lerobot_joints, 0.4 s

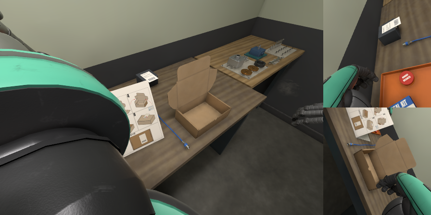R joints 56 14 -22 61 70 -93 -91, 588 -98 247, 29 16 -94, -29 95 8, 88, tips 15 -4 124, 21 98 126, 4 98 125, -12 99 122, -28 99 105. L joints 7 116 -82 76 43 33 75, 176 752 162, 1 2 -100, -95 -31 -2, 81, tips 15 1 124, 21 -95 126, 4 -95 125, -13 -96 122, -27 -93 108. Torso joints 413. Base. Head 46 46. Camera 59 59 613, 48 50 -72, 72 -70 0
{"right_j1.pos": 55.5, "right_j2.pos": 13.9, "right_j3.pos": -21.8, "right_j4.pos": 61.0, "right_j5.pos": 70.2, "right_j6.pos": -93.0, "right_j7.pos": -91.1, "right_grip.pos": 91, "right_thumb_x.pos": 14.9, "right_thumb_y.pos": -4.4, "right_thumb_z.pos": 124.3, "right_index_x.pos": 20.7, "right_index_y.pos": 98.5, "right_index_z.pos": 125.6, "right_middle_x.pos": 3.8, "right_middle_y.pos": 98.1, "right_middle_z.pos": 125.1, "right_ring_x.pos": -12.5, "right_ring_y.pos": 98.6, "right_ring_z.pos": 121.8, "right_little_x.pos": -27.9, "right_little_y.pos": 98.7, "right_little_z.pos": 105.3, "left_j1.pos": 6.6, "left_j2.pos": 116.2, "left_j3.pos": -82.4, "left_j4.pos": 76.2, "left_j5.pos": 43.1, "left_j6.pos": 33.2, "left_j7.pos": 74.5, "left_grip.pos": 84, "left_thumb_x.pos": 14.8, "left_thumb_y.pos": 1.1, "left_thumb_z.pos": 124.0, "left_index_x.pos": 21.0, "left_index_y.pos": -95.0, "left_index_z.pos": 125.6, "left_middle_x.pos": 3.8, "left_middle_y.pos": -95.0, "left_middle_z.pos": 125.0, "left_ring_x.pos": -12.8, "left_ring_y.pos": -95.6, "left_ring_z.pos": 121.9, "left_little_x.pos": -26.6, "left_little_y.pos": -92.8, "left_little_z.pos": 107.8, "t1.pos": 412.7, "forward.pos": 0.0, "left.pos": 0.0, "turn_left.pos": 0.0, "pan.pos": 45.8, "tilt.pos": 45.8}

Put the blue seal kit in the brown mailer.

{"right_j1.pos": 55.6, "right_j2.pos": 13.9, "right_j3.pos": -21.9, "right_j4.pos": 61.0, "right_j5.pos": 70.2, "right_j6.pos": -93.0, "right_j7.pos": -91.1, "right_grip.pos": 92, "right_thumb_x.pos": 15.4, "right_thumb_y.pos": -4.8, "right_thumb_z.pos": 124.4, "right_index_x.pos": 20.7, "right_index_y.pos": 98.5, "right_index_z.pos": 125.6, "right_middle_x.pos": 3.8, "right_middle_y.pos": 98.7, "right_middle_z.pos": 125.3, "right_ring_x.pos": -12.5, "right_ring_y.pos": 98.5, "right_ring_z.pos": 121.9, "right_little_x.pos": -27.8, "right_little_y.pos": 98.2, "right_little_z.pos": 106.3, "left_j1.pos": 5.2, "left_j2.pos": 115.0, "left_j3.pos": -82.8, "left_j4.pos": 73.5, "left_j5.pos": 42.0, "left_j6.pos": 35.7, "left_j7.pos": 76.0, "left_grip.pos": 85, "left_thumb_x.pos": 14.9, "left_thumb_y.pos": 1.2, "left_thumb_z.pos": 124.0, "left_index_x.pos": 20.9, "left_index_y.pos": -94.6, "left_index_z.pos": 124.8, "left_middle_x.pos": 3.8, "left_middle_y.pos": -95.1, "left_middle_z.pos": 125.0, "left_ring_x.pos": -12.8, "left_ring_y.pos": -95.8, "left_ring_z.pos": 121.9, "left_little_x.pos": -27.5, "left_little_y.pos": -96.3, "left_little_z.pos": 106.1, "t1.pos": 412.7, "forward.pos": -0.1, "left.pos": 0.0, "turn_left.pos": 0.0, "pan.pos": 45.8, "tilt.pos": 45.8}
